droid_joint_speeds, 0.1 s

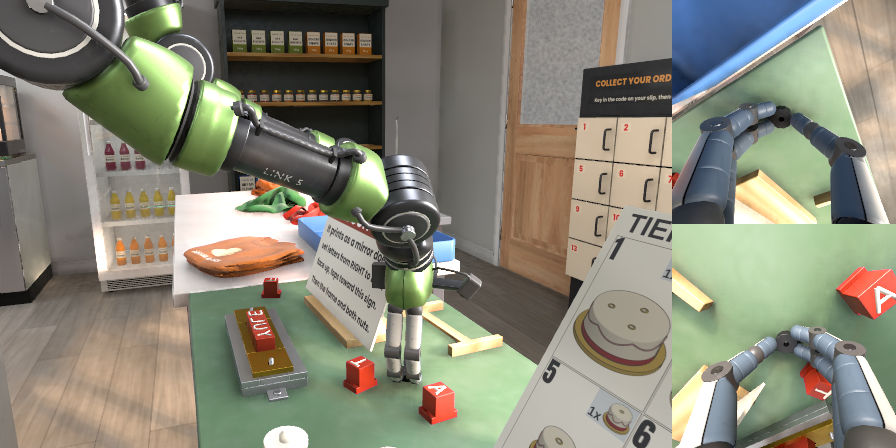R joints -17 11 57 41 -47 108, 503 -37 17, 0 0 -100, -41 -91 0, 16, tips 0 -17 145, 12 16 146, -12 18 146. L joints 21 13 54 41 -44 110, 541 342 17, 0 0 -100, 91 -42 0, 16, tips 0 16 145, 12 -17 146, -12 -17 146. Torso joints 803. Base. Camera 344 -605 328, 12 97 -21, 99 -12 -2

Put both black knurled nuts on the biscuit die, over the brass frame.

[0.00, -0.06, 0.17, -0.07, -0.08, 0.10, 0.99, 0.000, 0.000, 0.000, 0.000, 0.000, 0.000, 0.000, 0.000, 0.000, 0.01, -0.05, 0.15, -0.06, -0.08, 0.08, 0.99, 0.000, 0.000, 0.000, 0.000, 0.000, 0.000, 0.000, 0.000, 0.000, 0.000, 0.000, 0.000, 0.00]
